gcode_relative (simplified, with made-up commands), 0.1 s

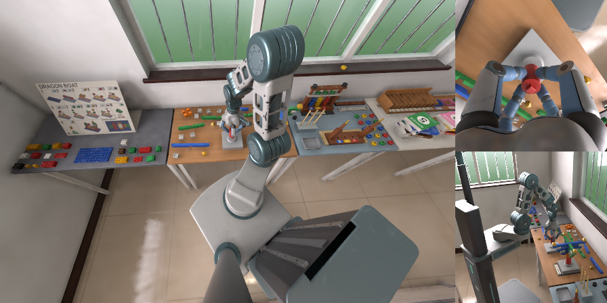R 387 -201 849, 1 -1 -100, 54 84 0, 28, tips 0 -24 156, 24 0 156, 0 24 156, -24 0 156. Base. Head -36 61. Camera -7 124 1530, 39 -29 -88, -59 -80 0

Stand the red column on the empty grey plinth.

G91 G1 X-0.5 Y-0.8 Z-3.1 A0.7 B0.1 C-0.5 S13.5
